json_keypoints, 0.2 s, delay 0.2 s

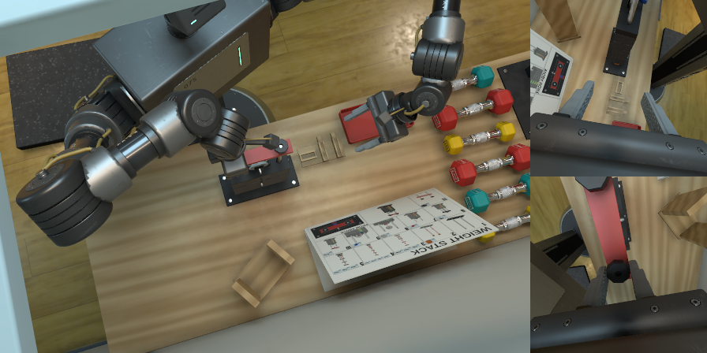R 322 -100 366, 0 0 -100, 92 -40 0, 32. L 448 179 286, -26 -58 -77, -91 40 1, 72. Base. Camera 529 -188 1311, -14 12 -98, 65 76 0
{"right": {"points": [322.0, -99.4, 486.1, 298.1, -89.1, 366.1, 346.2, -110.2, 366.2]}, "left": {"points": [479.6, 249.3, 378.6, 405.9, 197.8, 286.8, 489.8, 160.7, 286.1]}, "base": [0.0, 0.0, 0.000]}

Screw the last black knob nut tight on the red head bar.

{"right": {"points": [323.8, -99.3, 486.0, 321.2, -88.9, 366.0, 327.8, -109.3, 366.0]}, "left": {"points": [480.6, 249.7, 378.0, 406.8, 198.2, 286.3, 490.7, 161.1, 285.6]}, "base": [-0.1, 0.0, 0.000]}
